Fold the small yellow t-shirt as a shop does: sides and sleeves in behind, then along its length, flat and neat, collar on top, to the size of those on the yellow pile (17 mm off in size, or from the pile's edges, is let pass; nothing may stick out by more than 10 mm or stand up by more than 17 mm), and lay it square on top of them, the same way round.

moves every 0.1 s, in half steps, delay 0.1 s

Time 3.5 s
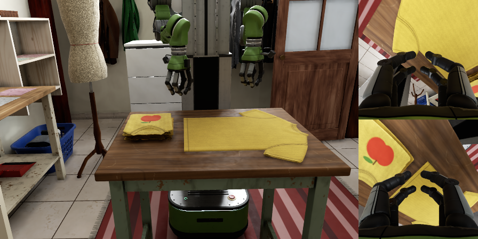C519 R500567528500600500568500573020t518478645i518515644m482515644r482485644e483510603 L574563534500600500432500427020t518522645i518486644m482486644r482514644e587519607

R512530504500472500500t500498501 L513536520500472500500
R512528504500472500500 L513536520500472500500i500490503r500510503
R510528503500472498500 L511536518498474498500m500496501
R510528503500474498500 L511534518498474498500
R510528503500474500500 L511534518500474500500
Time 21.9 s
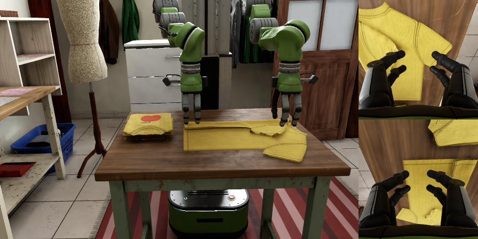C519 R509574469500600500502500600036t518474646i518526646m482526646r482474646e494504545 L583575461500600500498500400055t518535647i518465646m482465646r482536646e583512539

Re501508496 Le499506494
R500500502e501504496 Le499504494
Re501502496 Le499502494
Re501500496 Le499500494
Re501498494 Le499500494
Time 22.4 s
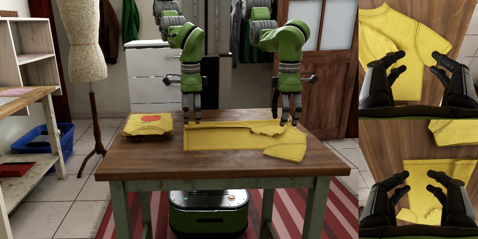C519 R509574469500600500502500600036t518474646i518526646m482526646r482474646e494507546 L583575461500600500498500400055t518535647i518465646m482465646r482536646e583514539

Re501498494 Le499500494
Re501498496 Le499500494
Re501506496 Le499508494
Le499514494
hold
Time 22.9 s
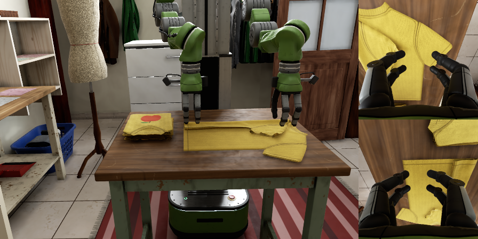C519 R509574469500600500502500600036t518474646i518526646m482526646r482474646e494508546 L583575461500600500498500400055t518535647i518465646m482465646r482536646e583516539

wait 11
R500500502 L500500502
hold
hold
hold
R500498498 L499498492t500495500i500505500m500505500r500495500
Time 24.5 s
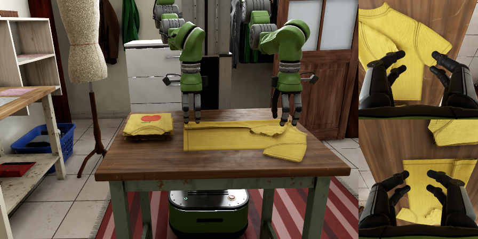C519 R509574469500600500502500600036t518474646i518526646m482526646r482474646e494509546 L583575461500600500498500400055t518535647i518465646m482465646r482536646e583517539

R499496496t500508498i500489497m500489497r500511497 L500494484t500489500i500510500m500510500r500490500
R499494494t500502500i500498500m500498500r500502500 L500492476t500489500i500511500m500512500r500488500
R499492492t500506499i500491498m500491498r500509498 L500490472t500495499i500506499m500507499r500494499
R500490490t500515495i500479492m500478492r500521492 L501490470t500486496i500521494m500521494r500479494
R499492492t500499501i500502501m500502501r500498501 L501490468t500498500i500502500m500502500r500498500
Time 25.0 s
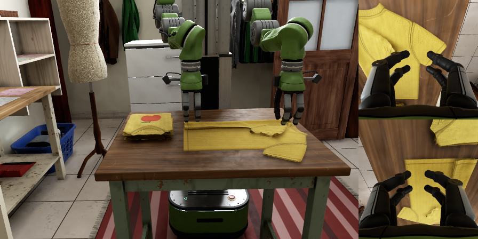C519 R509572467500600500502500600023t518480646i518519645m482519645r482481645e495508543 L583573455500600501498501400033t518524646i518475646m482476646r482525646e583512532

R499490492 L501488466t500491498i500512497m500512497r500488497
R500490490 L499486465t500505502i500493503m500492503r500507503
R500490490 L501488470i500494502m500494502
R499492492 L500490472
R499494494 L500492476
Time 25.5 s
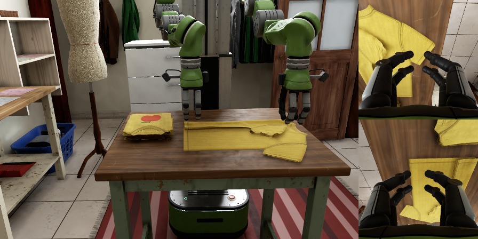C519 R509569464500600500502500600028t518478647i518522646m482522646r482478646e495506541 L583570447500600501498501400024t518521646i518481646m482481646r482520646e583504524

R501494494 L499492480498500502500
L500496490
R500500502
hold
hold
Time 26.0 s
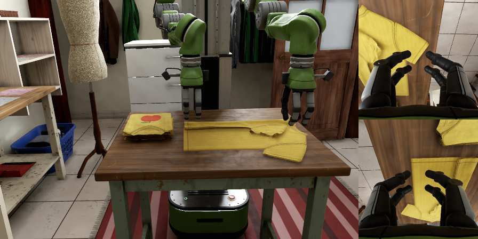C519 R509568463500600500502500600029t518478647i518523646m482523646r482477646e495505540 L583568442500600500498500400030t518523647i518477646m482477647r482522646e584498519

hold
hold
L499498504
R499500504
hold
hold
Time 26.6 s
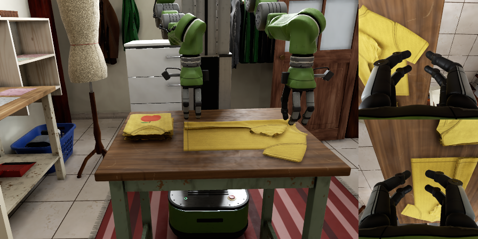C519 R509568463500600500502500600029t518478647i518523646m482523646r482477646e495505540 L583568442500600500498500400030t518523647i518477646m482477647r482522646e584498520

hold
R498502502
R498510502e501502494 L500510502e499502496
R500526502e501518494 L500524502e499518496
R500540502e501534494 L500538502e499532496
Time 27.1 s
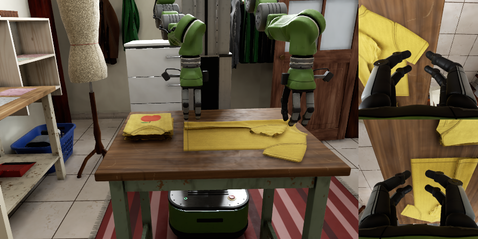C519 R508569463500600500502500600029t518478647i518523646m482523646r482477646e495505540 L583570442500600500498500400030t518523647i518477646m482477647r482522646e584499519

R500550502e501542494 L500548502e499536496
R500554502e501542494 L500554502e499536494
R500552502e501540494 L500552502e499536494
R500548502e501540494 L500546502e499538496
R500546502e501540494 L499544504e499538496
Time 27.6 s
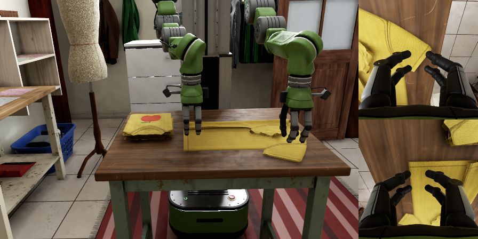C519 R509584463500600500502500600029t518478647i518523646m482523646r482477646e495520540 L583584442500600500498500400030t518523647i518477646m482477647r482522646e584513519

R500540502e501538494 L499540504e499536496
R498530502e501532496 L499530504e498536498
Re501516496 L500514502e498520498
hold
hold
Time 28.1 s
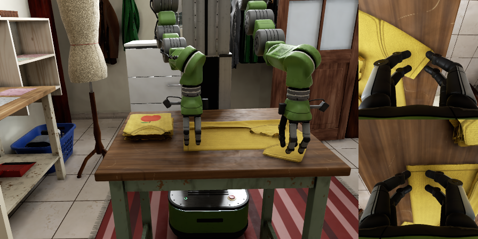C519 R508590463500600500502500600029t518478647i518523646m482523646r482477646e495527540 L583590442500600500498500400030t518523647i518477646m482477647r482522646e584521520

hold
hold
R500510502 L500510502
R500518502 L498516502
R500520502500502500500 L500518502
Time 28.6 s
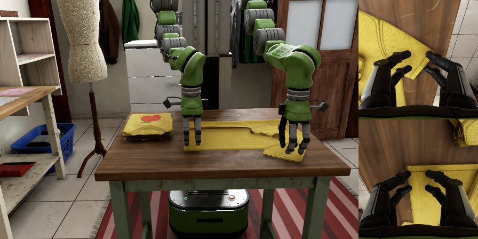C519 R508592463500600500502500600029t518478647i518523646m482523646r482477646e495528540 L583592442499600500498500400030t518523647i518477646m482477647r482522646e584521519

R500516502 L500518502
R500512502 L500514502
R500508502 L500508502
R500506502 L500506502
R500506502 L499506504500500498500
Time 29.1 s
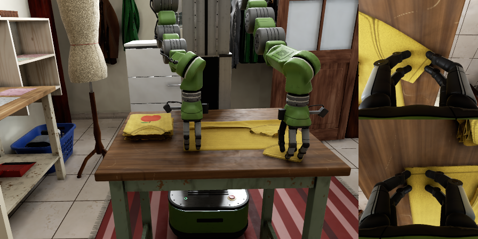C519 R508595463500600500503500600029t518478647i518523646m482523646r482477646e495529540 L583595442500600500498500400030t518523647i518477646m482477647r482522646e584520518

R500506502 L499506504
R500506502
R500506502 L500504502
hold
hold
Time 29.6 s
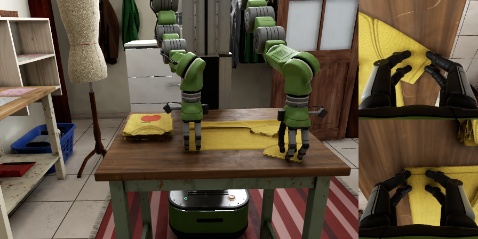C519 R508595463500600500503500600029t518478647i518523646m482523646r482477646e495529540 L583595442500600500498500400030t518523647i518477646m482477647r482523646e583519518

Rt500501500i500501501 L499504504t500499500
R499506504t500505500i500496501m500496501r500504501 L499504506t500495500i500505500m500505500r500496500
R499506508i500496500m500496500r500504500 L499504508
R498506510t500505500i500495500m500495500r500505500 L498504510t500495500m500505500r500496500
R498506510t500505500i500495500m500495500r500506500 L500504510t500495500i500505500m500505500r500496500
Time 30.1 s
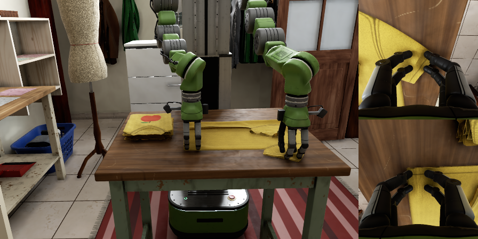C519 R508595464500600500503500600021t518482647i518519646m482519646r482481647e495529540 L583595443500600500498500400020t518518647i518481646m482482646r482519646e583521519

R500506510t500505500i500495500m500495500 L500504510t500495500i500504500m500505500r500496500
R500506510t500505500i500495500m500496500r500505500 L498504510t500495500i500504500m500505500r500496500
R498506510t500505500i500495500m500495500r500506500 L498504510t500495500i500504500m500504500r500496500
R498506510t500505500i500496500m500496500 L498504510t500495500i500504500m500505500r500496500
Rt500505500i500495500m500496500r500505500 Lt500495500i500504500m500504500r500496500
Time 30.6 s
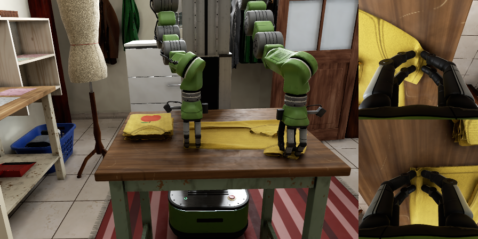C519 R508595466500600500503500600008t518489647i518513646m482513646r482487647e495530542 L583596445500600500498500400008t518511647i518487646m482488646r482514646e583524521

Rt500505500i500495500m500496500r500506500 Lt500495500i500504500m500504500r500496500
Rt500506500i500495500m500495500r500506500 Lt500495500i500504500m500505500r500496500
Rt500506500i500495500m500495500r500506500 L500504502t500495500i500504500r500496500
Rt500507499i500494499m500495500r500507499 Lt500494499i500505500m500505500r500496500
Rt500502499i500498499m500494500r500508499 Lt500494499i500506500m500505500r500496500
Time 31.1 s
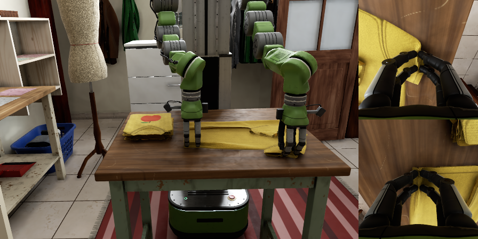C519 R508595466500600499503501600001t518494649i518511648m482510648r482493648e495530542 L583595445500600500498500400000t518505648i518490648m482493648r482510647e583524522

Rm500493499 Lt500498499i500502499m500506500r500495500
Rt500510495i500489495m500489495r500512494 Lm500507499r500494500
Rt500522489i500472485m500473484r500528483 Lm500503498r500493499
Rt500531480i500459472m500460471r500541469 Lt500491496i500512495m500512494r500489495
Rt500534477i500455468m500457467r500544465 Lt500480489i500528485m500529483r500473484
Rt500533477 Lt500471481i500541473m500542470r500461472
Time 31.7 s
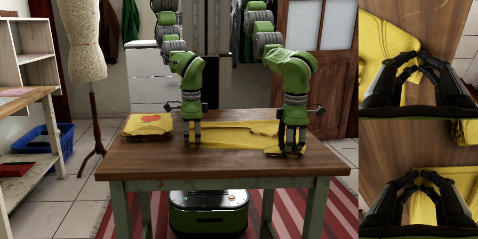C519 R508595466500600500503500600000t518495648i518511647m482509647r482493648e495530542 L583595445500600500498500400000t518505647i518490647m482493648r482509648e583524522

R499508504 Lt500468478i500544468m500545465r500457467
hold
R499504504 L499498504
R499500504 L499490504
R499496504 L499482504
R499494504 L499478504
R499494504 L501478506
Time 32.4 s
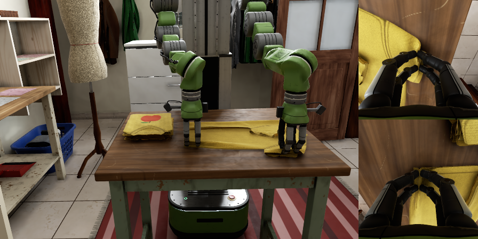C519 R508595466500600500503500600000t518495647i518511647m482509647r482493648e495530543 L583593445500600500498500400000t518504647i518490647m482493648r482509647e583525523

R499494504 L499478508
R499494504 L498478510
R499496504 L498480512
R499496506 L500476512498500500500
R499494508496500501500 L500476516496500501500
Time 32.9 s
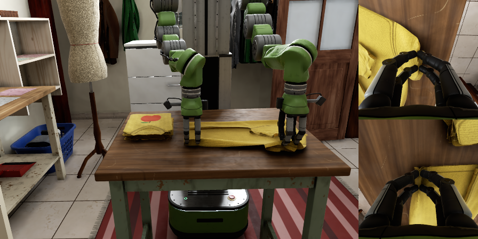C519 R508593467500600500503500600000t518495647i518511647m482509647r482493648e495530543 L583587447500600500498500400000t518504647i518490647m482493648r482509647e583527525

R501492508494500501500 L501476522494500501500
R500494510494500499500 L500476524494500499500
R499496508494500499500 L500486516496500499500
R499500504 L499496506
hold
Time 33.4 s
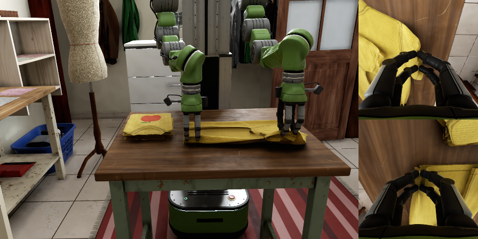C519 R508591469500600495503505600000t518495647i518511647m482509647r482493648e494532548 L583581451500600495498495400000t518504647i518490647m482494648r482509647e584532531

hold
hold
hold
hold
R499498506496500499500 L500492514496500499500
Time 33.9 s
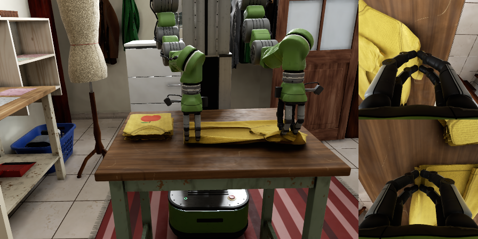C519 R509591468500600495503505600000t518495647i518511647m482509647r482493648e494532548 L583581451500600495498495400000t518504647i518490647m482494648r482509647e584532531

R498496510494500501500 L500482526492500499500
R500496514492500501500 L499480534492500501500
R500494514492500501500 L499480536492500501500
R500496514492500501500 L501484536492500501500
R500498514492500501500 L501486536492500499500
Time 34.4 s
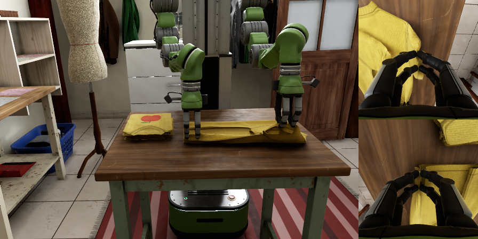C519 R509589471499599489503511599000t518495647i518511647m482509647r482493648e493535554 L583576459500599488498488401000t518504647i518490647m482494648r482509647e584538541

R500498514490500498500 L500488538492500499500
R498498514490500498500 L500490540492500501500
R498498516492500501500 L500494542492500501500
R500500516492500501500 L499498544492500501500
R502502516490500500500 L499500544492500501500
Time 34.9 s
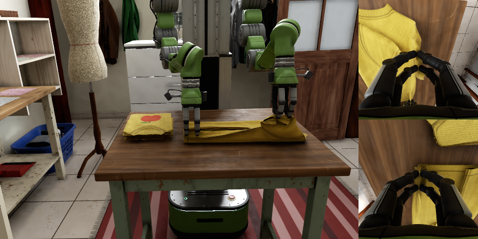C519 R509588474499598481503519598000t518495647i518511647m482509647r482493648e493537561 L583573468500598480498480402000t518504647i518490647m482494648r482509647e584543551

R500502516490500500500 L499502544492500499500
R500502516492500501500 L500506542492500499500
R500502516492500501500 L500510540492500501500
R500504514490500498500 L500512540492500501500
R500504514490500498500 L500514540492500499500
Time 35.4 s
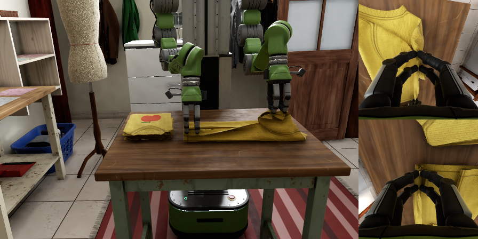C519 R509588478499596472502528596000t518495648i518511647m482509647r482493648e491541571 L584573480499596471498471404000t518504647i518490647m482494648r482509647e584550568

R500506514492500501500 L501516536492500499500
R500506514492500501500 L499518534492500501500
R500506512490500500500 L499520532492500501500
R500506510490500500500i500456468 L501522531492500501500
R498508510492500499500 L502522527492500499500
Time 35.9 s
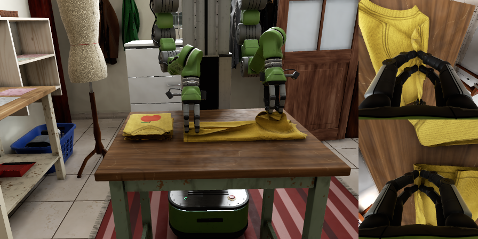C519 R509589481499593464502536593000t518495648i518511647m482509647r482493648e490544578 L584577489499593464498464407000t518504647i518490647m482494647r482509647e584554583

R498508510492500499500 L500524524492500499500
R499508508492500501500 L499524522492500501500
R501508508494500501500 L499524518492500501500
R501508506494500499500 L500524516494500499500
R499508506492500499500 L500524514494500499500
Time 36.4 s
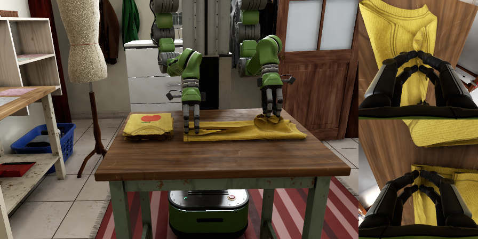C519 R509590483498591458502542591000t518495648i518511647m482509647r482493648e489546582 L584583494499591458498458409000t518504647i518490647m482494647r482509647e584556592

R499508506492500501500 L498522512494500501500
R499506506494500501500 L499520508492500501500
R499506504494500499500 L499520508494500501500
R500508502494500499500 L499518506494500499500
R500506502 L501518504494500499500
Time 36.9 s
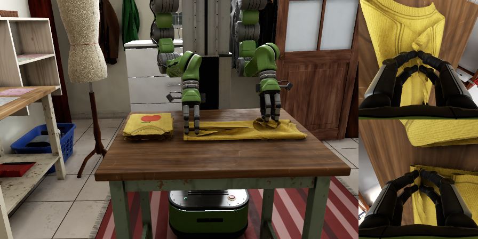C519 R509592484499588453502547588000t518495648i518511647m482509647r482493648e487547586 L584588497499588453498453412000t518504647i518490647m482494647r482509647e584557600

R500504502496500499500 L500516502
R500504502 L500510502498500500500
L500504502
hold
hold
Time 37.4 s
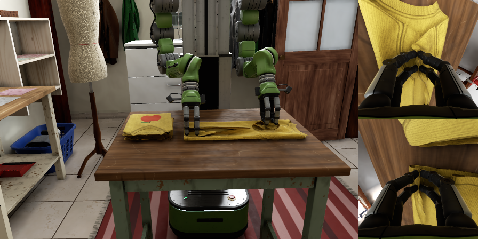C519 R509593484499587450502550587000t518495648i518511647m482509647r482493648e487548588 L584591497499587450498450413000t518504647i518490647m482494647r482509647e584557603

hold
hold
L500502500
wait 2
L500502502
hold
Rt500532478i500456469m500458469r500543466 Lt500469478i500543469m500543466r500458468
R500500502502500500500t500521486i500468480m500470480r500531478 L500500502502500500500t500481487i500531481m500530479r500470480
R500498502506500501500t500496496i500495495m500497495r500503494 L500498502506500501500t500506497i500503495m500501495r500498495
R500498502508500501500t500478499i500516499m500518499r500481498 L500498500508500499500t500524499i500481499m500478499r500519499
R500498502508500499500t500476500i500521501m500522501r500477500 L500500500508500499500t500526500i500476501m500473500r500523500
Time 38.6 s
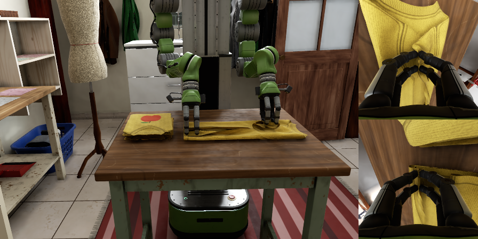C519 R509592484499588453502547588001t518492646i518509645m482509645r482492646e487547587 L584590497499588453498453412000t518508645i518492644m482493645r482509645e584557602

R499498504508500499500t500479501i500522502m500523502r500475501 L500498500508500499500t500521501i500476503m500474502r500523502
R499498504508500499500t500493500i500510501m500510501r500489501 L500496502508500499500t500508500i500489501m500488501r500511501
R500496502508500501500m500502500r500497500 L500498502508500501500t500501500i500497500m500497500r500503500
R500496502508500501500i500499500r500502500 L500500502508500501500m500501500
R502498502508500499500t500501500 L500498500508500499500
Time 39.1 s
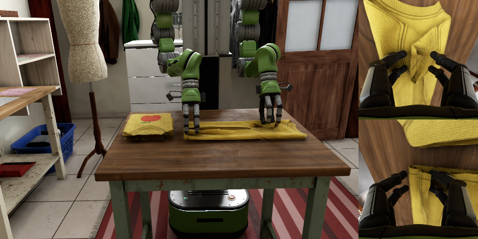C519 R509591484499591460502540591044t518470646i518530647m482530647r482470647e488546583 L584590497499591460498460409048t518532646i518469647m482468647r482532647e584557597

R502498502508500499500r500501500 L500498500506502499500
R499498504508500499500 L500498502508500499500
R499498504506500499500 L500498502508500499500
R500498502506500501500 L498498502508500501500
R500498502508500501500 L500498502506500501500
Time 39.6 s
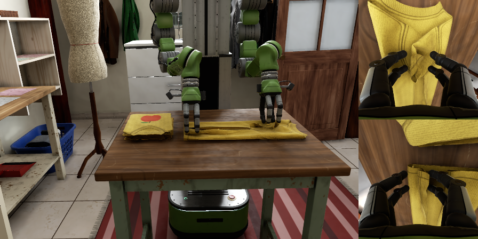C519 R509590485499594467502533594042t518471646i518529647m482529647r482471646e489544579 L584589497499594467498467406047t518531646i518469647m482469647r482531646e584556591

L500498500504500501500
hold
hold
hold
hold
R500502502512500500500 L500506500512500498500
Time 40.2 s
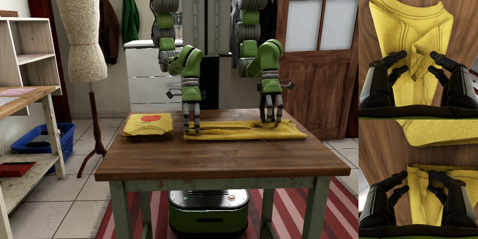C519 R509590485499595469502531595042t518471646i518529647m482529647r482471646e490544578 L584588497499595469498469405047t518531646i518469647m482469647r482531646e584556589

R500504502524500500500 L498510498523500497500
R498504500528500500500 L497508493526500500500
R500504500526500500500 L499508494528500500500
R500502502526500500500 L499508496528500500500
R499502504528500500500 L498508498526500500500
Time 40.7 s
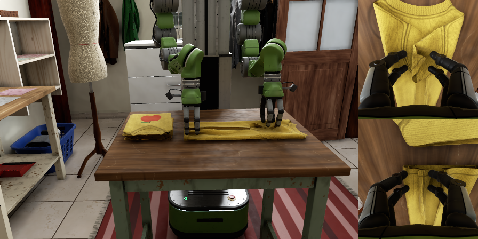C519 R509591486499600493502507600042t518471646i518529647m482529647r482471646e492538565 L584590496500600493497493400047t518531646i518469647m482469647r482531646e584552575

R499504504529500498500 L498508498526500500500
R499504504524500500500 L496506497526500500500
R500502512514500500500 L497504510516500500500
R501502520 L499502522
R500502526 L501502533
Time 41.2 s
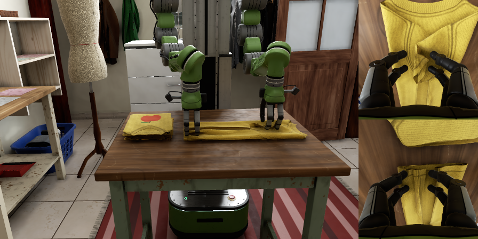C519 R509591488500599510502490599042t518471646i518529647m482529647r482471646e493533557 L583591498500599511497511401047t518531646i518469647m482469647r482531646e584547566

R500500528500500500500 L501502533
R500502524 L500504528
R499506522 L500504526
R499504522 L500504526
R500504524 L500504528
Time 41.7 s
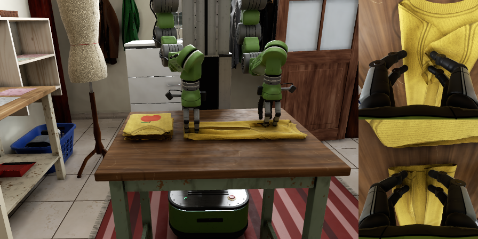C519 R509592495500599510502490599042t518471646i518529647m482529647r482471646e492535564 L584591506500599510497510401047t518531646i518469647m482469647r482531646e584548575

R500502524 L500502528
R500502524 L500502528
R500504524 L499504530
R500504524 L500504528
R500502524 L500504528
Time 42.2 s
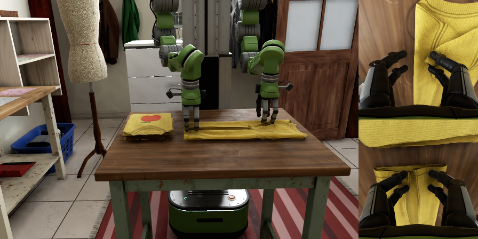C519 R509592501500599510502490599042t518471646i518529647m482529647r482471646e491536570 L584591514500599510497510401047t518531646i518469647m482469647r482531646e584549582

R498502524 L500504528
R498492524496500499500 L500504528
R500480524492500501500 L500500528
R502474527492500501500 L498486526494500499500
R502474527492500501500 L499474522490500498500
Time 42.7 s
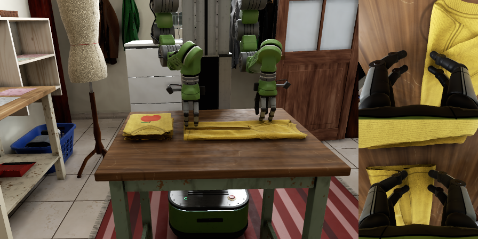C519 R509589507500600506502494600042t518471646i518529647m482529647r482471646e490537576 L584591520500600510497510400047t518531646i518469647m482469647r482531646e584549588

R500476524492500501500e491484533 L499466520488500500500
R498474524492500499500 L499464518488500500500
R500458524 L500454512492500501500
R501448522 L499448506
R500464514 L500464502
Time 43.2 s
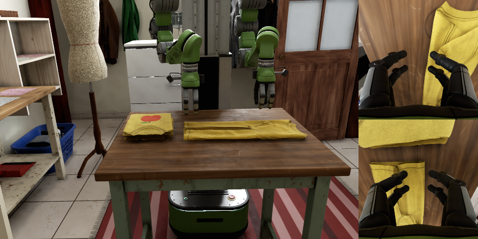C519 R510579513500600500502500600042t518471646i518529647m482529647r482471646e488534585 L584579524500600499497499400047t518531646i518469647m482469647r482531646e584546597

hold
hold
R500502500
hold
hold
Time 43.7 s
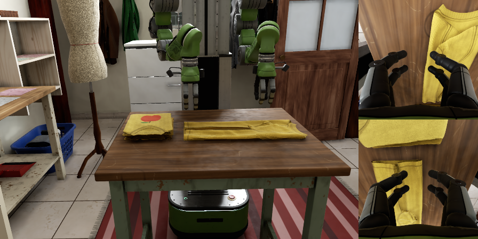C519 R510575514500600500502500600042t518471646i518529647m482529647r482471646e488532586 L584576524500600500497500400047t518531646i518469647m482469647r482531646e584542596

hold
L499504504
hold
L500504502
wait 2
R486502500 L477504490500512500500t500498500i500504500m500504500r500497500
R470502497e498496502 L457504479500526500500t500494499i500509498m500509498r500491498e503482480
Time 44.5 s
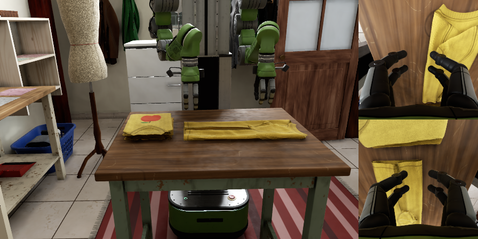C519 R509575514500600500502500600042t518471646i518529647m482529647r482471646e488532586 L584576524500600500496500400047t518531646i518469647m482469647r482531646e584542595

R460502494 L447502474500530498500t500499500i500501500m500501500r500499500
R455502491 L447502474498530500500i500498500m500497500
R449504492 L449502474498532502500m500495501
R447502492 L449502474500530500500
R443502491 L449504476500530500500t500501500r500501500
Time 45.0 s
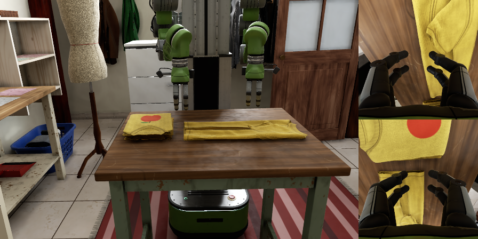C519 R499575512501600500502500600042t518471646i518529647m482529647r482471646e486531586 L571576518500600500471500404043t518530646i518471646m482470646r482529646e584540589

R439502491e495500493 L448506480498532502500r500501500
R439500491498500502500 L448506482498534502500
R439500491 L446506482500532502500
R437500488 L448506480500532500500
R439502491 L448508480500532500500
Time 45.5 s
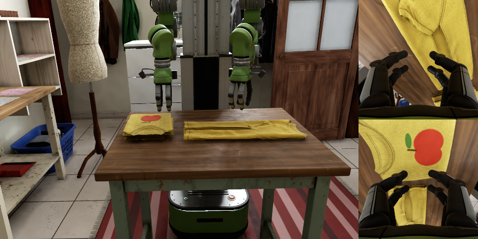C519 R482575510500600500502500600042t518471646i518529647m482529647r482471646e485531585 L557577512501600500444500417045t518531646i518470646m482470647r482530646e580540580

R443502491 L448506482500532502500
R445502492 L448506482498534502500
R449500492 L448506482498532502500
R455500493 L448506480500532500500
R460502494 L448506480500532502500
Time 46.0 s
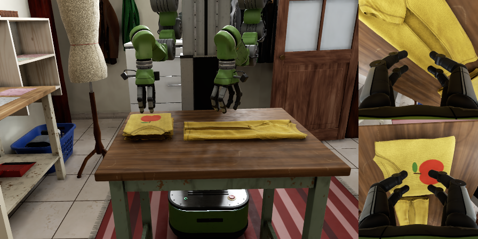C519 R466575507500600500502500600042t518471646i518529647m482529647r482471646e483530581 L542578506501600500421501439045t518531646i518470646m482470647r482530646e575539572

R468502495 L450506480500532502500
R482502499 L450506482500532502500
L450508482498532502500
L456512485498528502500
L463518490500524500500
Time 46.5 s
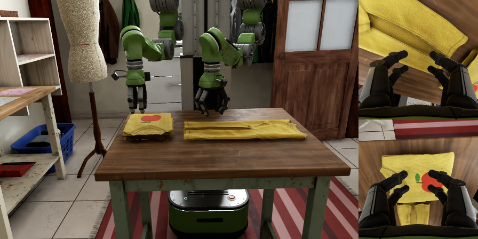C519 R459575506500600500502500600042t518471646i518529647m482529647r482471646e481530579 L528580501501600500406501466045t518531646i518470646m482470647r482530646e567537564

L467522493500524500500
L467522493498524502500
L467520493498522502500
L467520493500522502500
L465520493500522502500
